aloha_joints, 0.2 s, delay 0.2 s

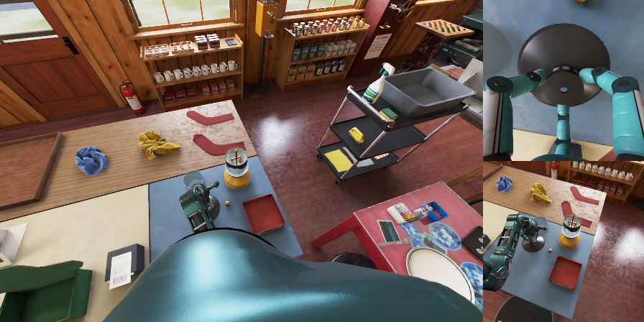R joints -13 3 96 -17 -63 -153, 456 55 896, 0 0 -100, -98 20 0, 48, tips 0 -32 152, 29 17 152, -27 16 152. Torso joints 825. Camera 99 -22 1710, 55 -18 -81, -31 -95 0
[-0.223, 0.047, 1.683, -0.303, -1.101, -2.670, 0.32, 0.000, -0.032, 0.152, 0.029, 0.017, 0.152, -0.027, 0.016, 0.152, 0.825]

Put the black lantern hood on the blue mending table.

[-0.235, 0.042, 1.518, -0.332, -0.933, -2.604, 0.22, 0.000, -0.018, 0.147, 0.012, 0.005, 0.145, -0.012, 0.006, 0.145, 0.825]
